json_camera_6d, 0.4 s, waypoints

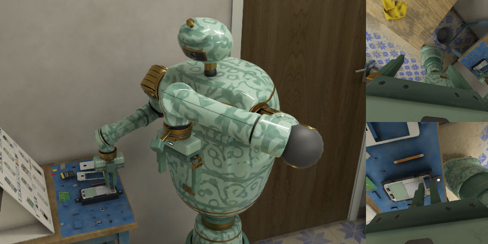R -282 239 1794, 1 89 45, 95 -15 28, 14. L -11 137 1138, 1 89 46, -69 -32 64, 110. Base. Camera 1074, -1 -89 -45
{"right": {"position": [-0.282, 0.239, 1.794], "rotation": [-0.314, -0.428, 0.848, 0.949, -0.150, 0.276], "gripper": 0.014}, "left": {"position": [-0.011, 0.137, 1.138], "rotation": [-0.719, 0.323, -0.615, -0.694, -0.325, 0.642], "gripper": 0.110}, "base": [0.000, 0.000, 0.000]}

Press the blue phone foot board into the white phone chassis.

{"right": {"position": [-0.282, 0.243, 1.797], "rotation": [-0.314, -0.428, 0.848, 0.949, -0.150, 0.276], "gripper": 0.000}, "left": {"position": [-0.011, 0.137, 1.138], "rotation": [-0.719, 0.323, -0.615, -0.694, -0.325, 0.642], "gripper": 0.110}, "base": [0.000, 0.000, 0.000]}
